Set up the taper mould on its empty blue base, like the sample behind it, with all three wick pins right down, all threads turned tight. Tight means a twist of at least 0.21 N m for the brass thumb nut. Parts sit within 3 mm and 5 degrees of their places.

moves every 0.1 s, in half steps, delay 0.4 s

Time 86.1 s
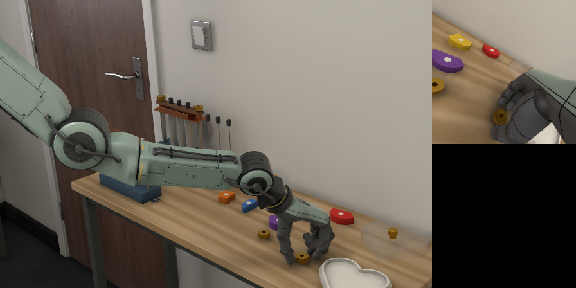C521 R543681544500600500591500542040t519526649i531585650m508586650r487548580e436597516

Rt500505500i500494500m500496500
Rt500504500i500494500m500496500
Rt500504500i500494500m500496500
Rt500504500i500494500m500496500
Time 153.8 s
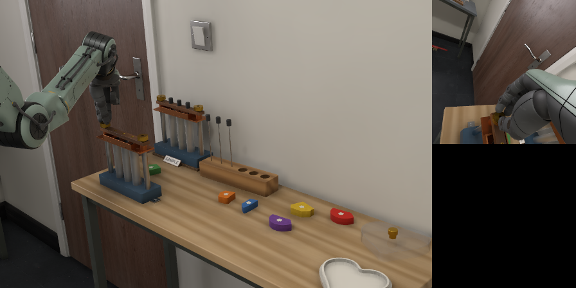C521 R415636665499600501500499600004t512546646i530567648m508573649r486550570e390605557

R507508493497572500500
R507508493496572499500
R509508492496576499500
R509508489497578500500
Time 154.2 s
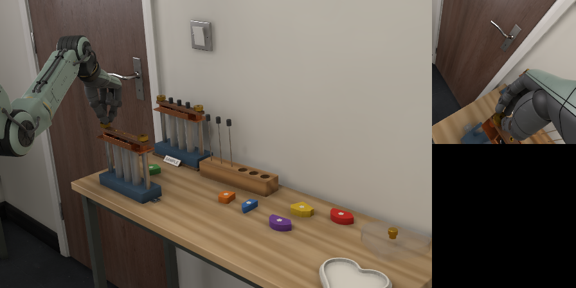C521 R415636666499600502549499587002t506548645i531564648m508573649r486551568e384606557

R507506487497578500500
R506506486494556500500
R506504483494526500500t521513497i499501500m499487496
Rt521508500i499504501m499490498
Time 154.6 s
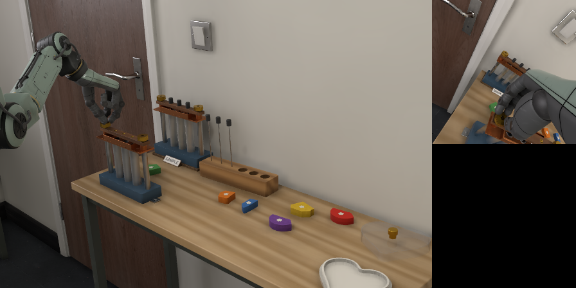C521 R415637667500600502587499549000t501551643i530561647m508574649r486551568e379601565

Rt521503502i500507502m499492499r500500501
Rt513500502i501508502m500494499r500500502
Rt514496503i501510503m500495499r500499503
Rt518487505i500514503m500500501r500498506
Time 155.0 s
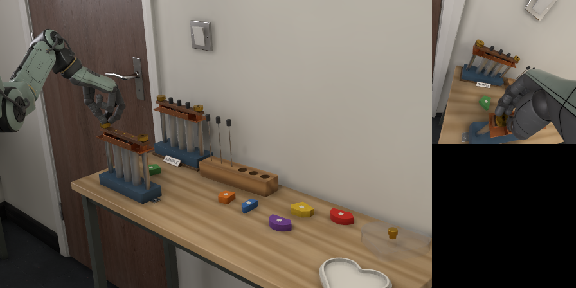C521 R415637667501600502598499521000t499553642i530558645m508575648r486551568e378597571

Rt512481505i500514502m500508501r500499507
Rt510481504i500514502m500511502r500499507
R497508503t507483503i500513501r500499506
Rt507487502i500506501
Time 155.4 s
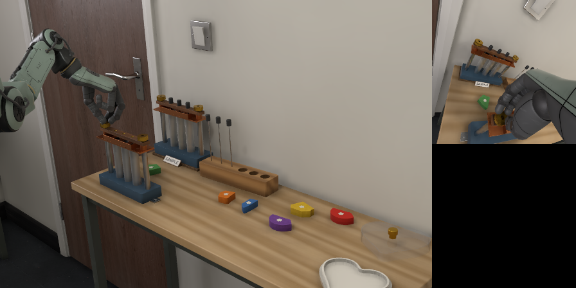C521 R416636665501600501598499520000t506550644i531567648m508572648r486551570e378598570

Rt502496501i500502500
Rt499501500i500499500
R501486499t498504500
R501470501m500499500
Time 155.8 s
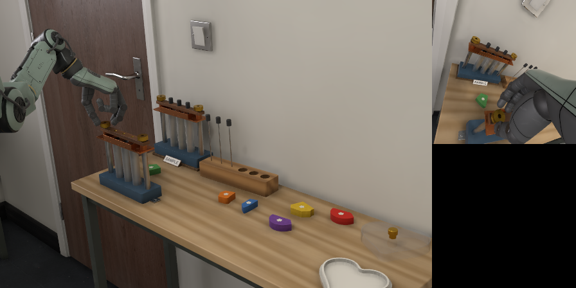C521 R416638665500600500598500519034t520529648i531583650m508583650r486549579e378598571

R513454502t499505500i500497500m500495500
R527444499501498499500t500506500i500496500m500494500
R545454498503490492500i500496500
R562472501504480484500t500502499i500499500m500499499
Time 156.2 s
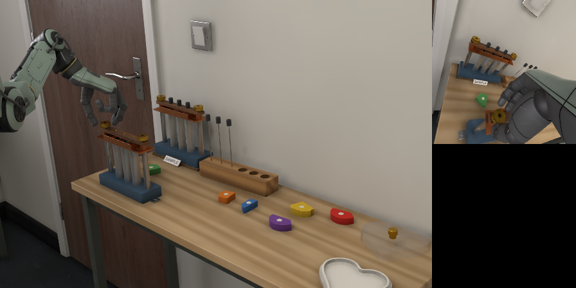C521 R416635665500600500598500519035t520529649i531583650m508583650r486548580e378597571

R578488502506474480500t500506499i500498500m500497499r500500498
R592496502509474477500t500501500m501500500r500500499
R599498501509474480500t500502500i500499500m500499500
R602500501509474486500t500498500i500499500m500501500r500500501
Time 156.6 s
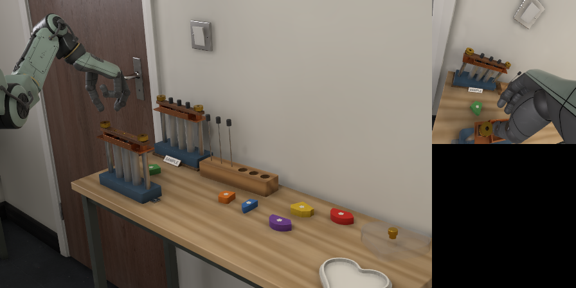C521 R424625665505600502597495525024t520534649i531579650m508577650r486548580e382597571

R603500502509474489500t500498500
R603500502507472490500
R603494505501472496500
R605488507496474504500
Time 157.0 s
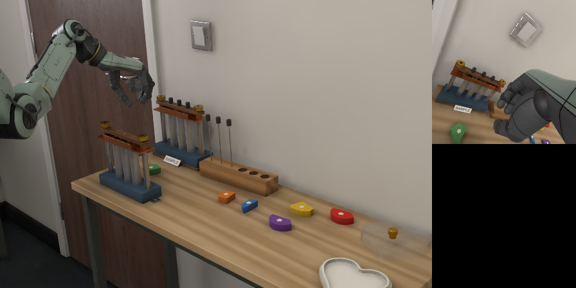C521 R445623666518598509588480543021t520537648i531578650m508576650r486548579e389601564

R600484508491476511500
R595482508487476515500
R581494508487480513500
R561514505490484510500
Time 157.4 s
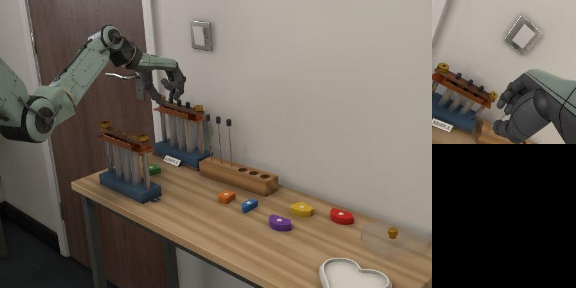C521 R468623667519597515576476560022t520535648i531577650m508577649r486548580e402597564

R533528502496490507500
R513530502
R500524500
hold
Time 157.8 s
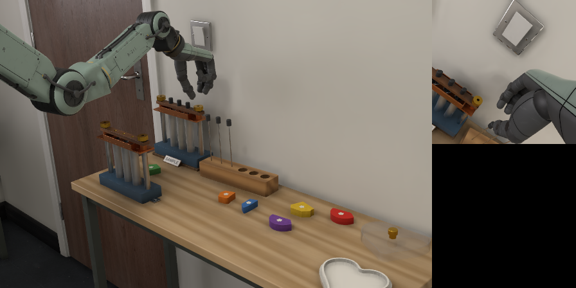C521 R487621668508599507567489574022t520535648i531577650m508577649r486548580e418583570

hold
R500516500
R499534501500502500500
R499544501
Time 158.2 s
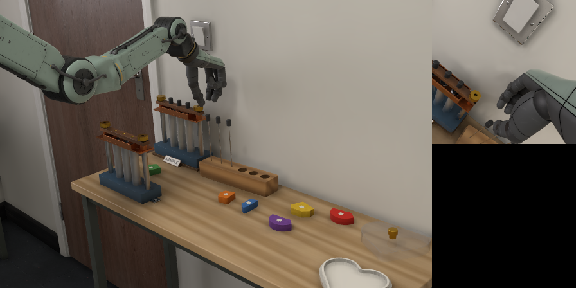C521 R489627669505600507565492576022t520535648i531577650m508577649r486548580e419582570

R499544501
R500534500
R500522500
R500510500
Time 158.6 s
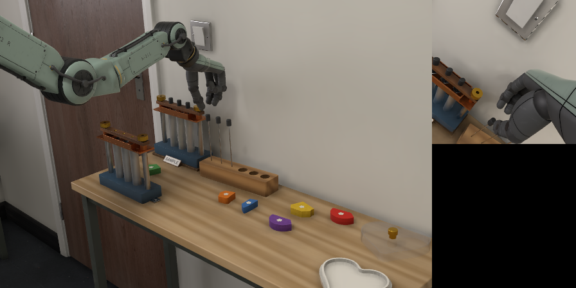C521 R489631669505600507566491575022t520535648i531577650m508577649r486548580e419583570

hold
R500500500
Rt500501500i500499500m500499500
Rt500504500i500496500m500496500
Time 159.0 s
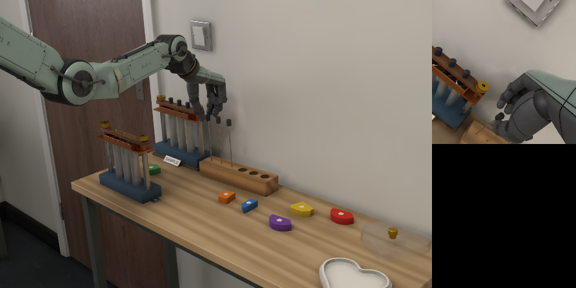C521 R489638669505600507566491575022t520535648i531577650m508577649r486548580e419583570

hold
Rt500504500i500496500m500496500
Rt500503500i500496500m500496500
Rt500503500i500496500m500496500
Rt500503500i500495500m500496500
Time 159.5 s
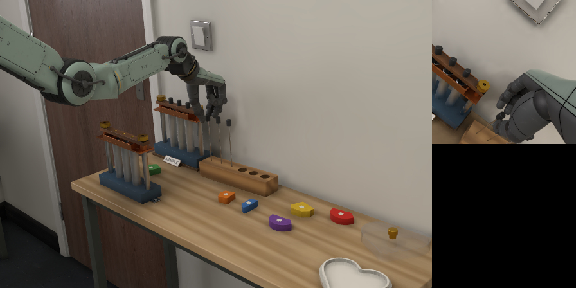C521 R489638669506600507566491575017t520538648i531574650m508574649r486548580e419583570

Rt500504500i500495500m500496500
Ri500495500m500496500
Rt500499500i500499500m500498500
Rt500506498i499497499m500498499r500500499
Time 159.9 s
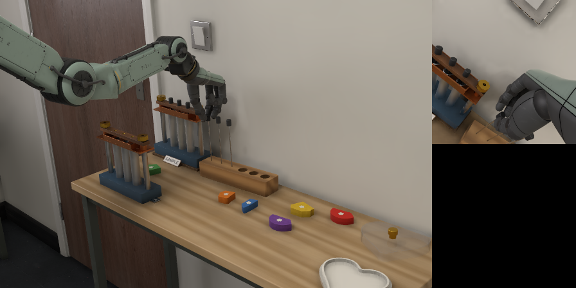C521 R489638669506600507566491575009t520542648i531569650m508569649r486548580e419583570

Rt501514495i498495497m499495497r500500496
Rt502520493i498492496m499493496
Rt502518494r500500496
Ri499492497m500493496r500500497
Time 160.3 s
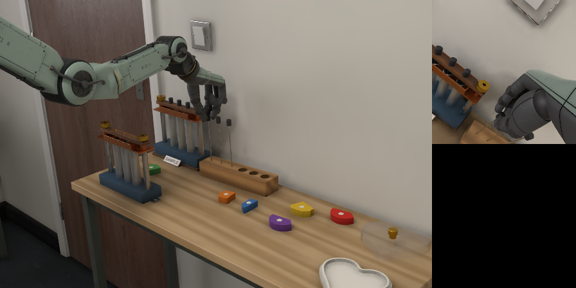C521 R489638669506600507566491575006t520542649i531567650m508567650r486548580e419583570

Rr500500497
Rm500492497r500501497
R500498500t501515495r500501497
R500484500
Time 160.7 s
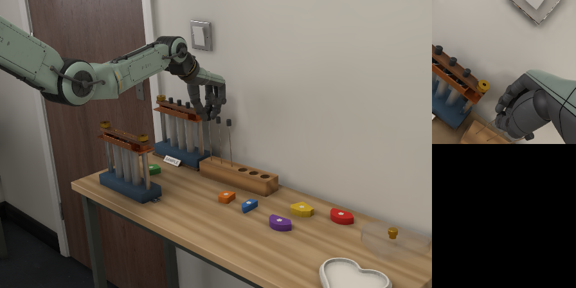C521 R489638669506600507566491575002t520545648i531566649m508567649r486548575e419583570

R499464499m499492496r500501497
R496442499
R492428497501500499500
R480424494504502496500r500501498
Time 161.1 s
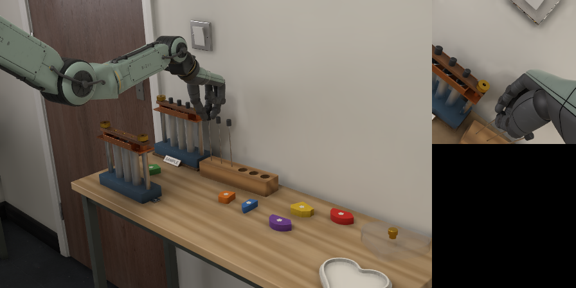C521 R489637669506600507566491575002t520545648i531566649m508567649r486549571e419583570

R468428490507502493500
R455436485511502489500
R445446481514502486500
R438450480517502483500
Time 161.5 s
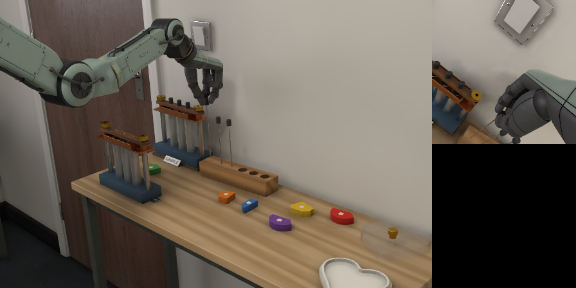C521 R487622668507599509566488574001t521546648i531566649m507566649r486550569e417585569

R429448480520502483500
R421450479520502483500
R415454482517502483500t499515494r500501500
R415460488511504489500
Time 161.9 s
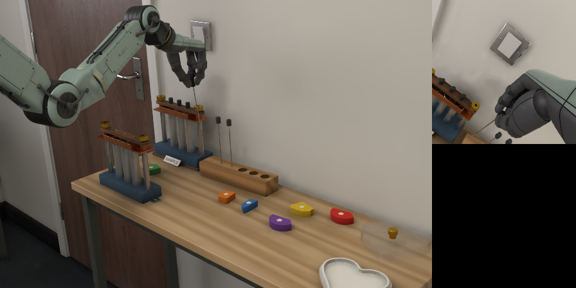C521 R476609665518596520565473571001t521546648i531566649m507566649r486551568e407596562

R422466495497504503500
R425470501484502515500
R419470503479502521500
R417470503474502522500
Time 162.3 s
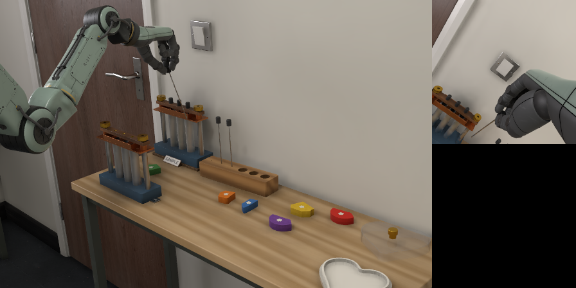C521 R458598661530590532562456565001t520546648i531566649m507567649r486552567e395605555

R418468502476502524500
R429470502479502521500
R450480501484502515500
R470490501490500510500
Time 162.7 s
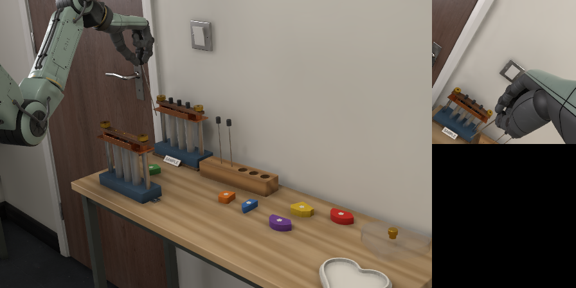C521 R440592661518597518568474569001t520546647i531565649m507567649r486552567e392600564

R487496501
hold
hold
R494510494
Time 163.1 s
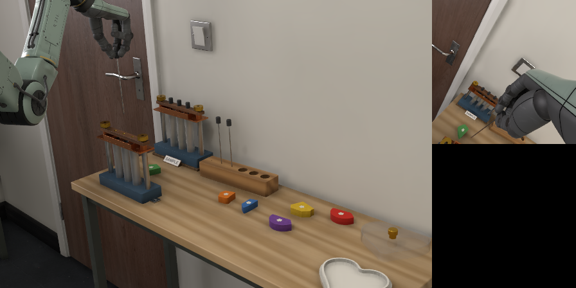C521 R428587660507600507571490570001t520546647i531565649m507567649r486552567e390594573

R489524489t499514495m500491496
R485532484
R485534484
R487526490
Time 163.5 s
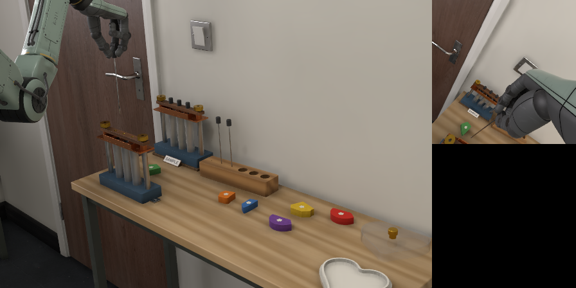C521 R427588660506600506571491570001t520546647i531565649m507567649r486552567e390594573

R493516496
R499512499
R500512497
R500512497
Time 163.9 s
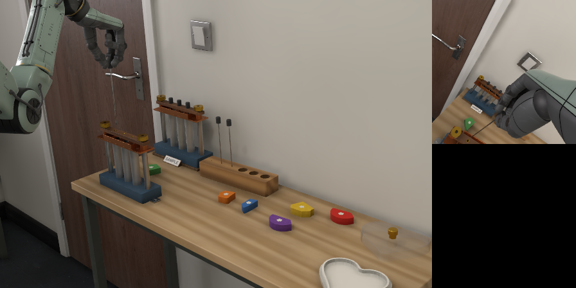C521 R424595657506600506571491570001t520546648i531565649m507567649r486552567e387599568

R500510500
hold
hold
R500500500
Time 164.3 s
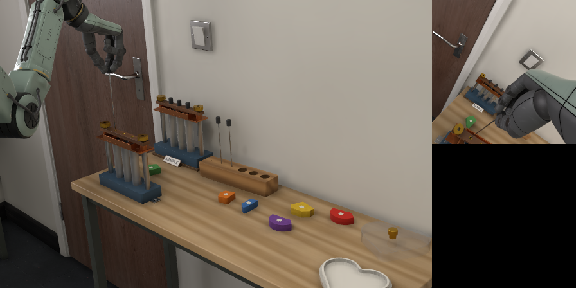C521 R424597657506600506571491570001t520546648i531565649m507567649r486552567e387600566

hold
R500502500
R500512497
R497522494501500499500t498514495
R496530496
R497536497
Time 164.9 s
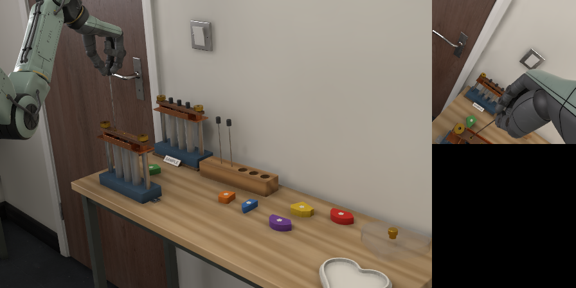C521 R424598657506600506571491570001t520546648i531565649m507567649r486552567e386600566

R500550500500500500500
R500562500
R500570500
R501574499
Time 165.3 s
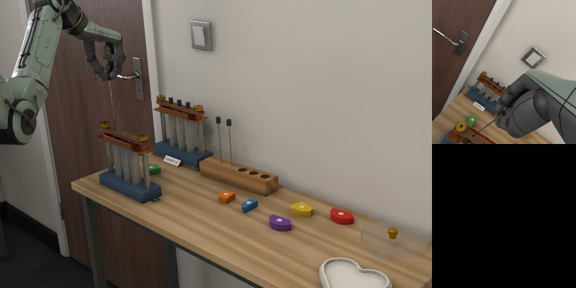C521 R423603656507599507571490570001t520546648i531565649m507567649r486552567e385603562

R500576497
R500576500
R500576500
R500570500
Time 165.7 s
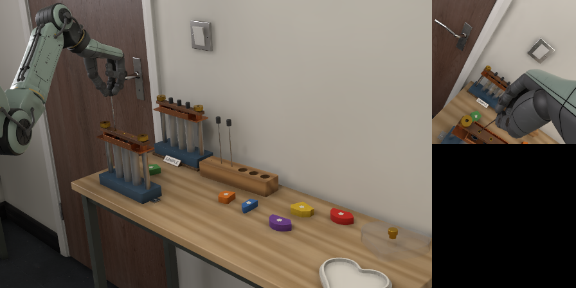C521 R423616656507599507571490570001t520546648i531565649m507567649r486552567e384607556

R500560497
R500548497
R500540500
R500534500
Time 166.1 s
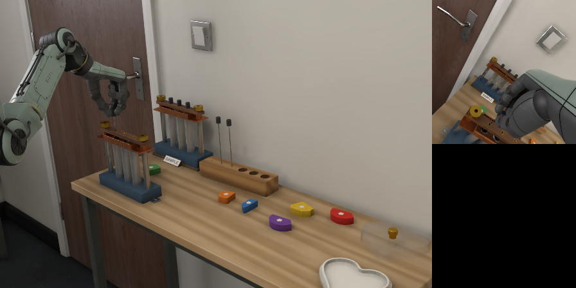C521 R423631656507599507571490570001t520546648i531565649m507567649r486552567e382610550

hold
R500512497
hold
hold
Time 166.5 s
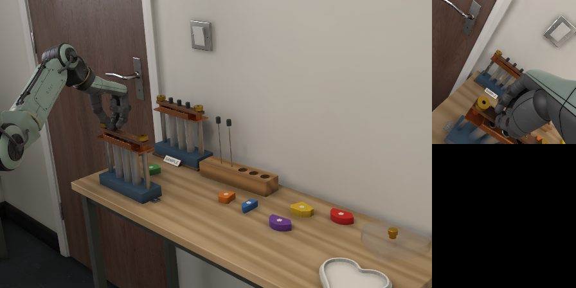C521 R423639656507599508571490570001t520546647i531565649m507567649r486552567e382611548

R499506499
R500500500t498510497i498495499m500493497
R500500500t499503499i499498500m500497499
Rt500500499i500500499m500500499
Rt500500499i500501500m500501500
Rt500499500
